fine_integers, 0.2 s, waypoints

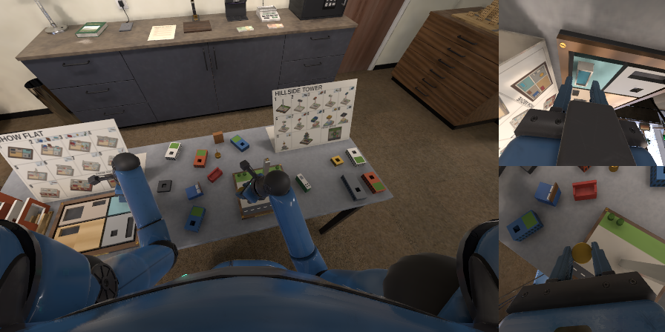R 411 24 110, 31 45 -84, 82 -57 0, 36. L 419 515 57, -10 49 -87, -98 -22 -1, 36. Base. Head 0 56. Camera 101 0 740, 56 0 -83, 0 -100 0
41108,2439,11025,-24586,-12951,-7319,3638,41889,51538,5666,-21525,17221,5672,3596,0,0,0,-5,9770

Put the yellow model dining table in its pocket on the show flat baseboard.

41103,2385,11040,-24586,-12950,-7318,2639,42831,50764,9550,-21739,16747,4674,3596,-2,1,0,-3,9770
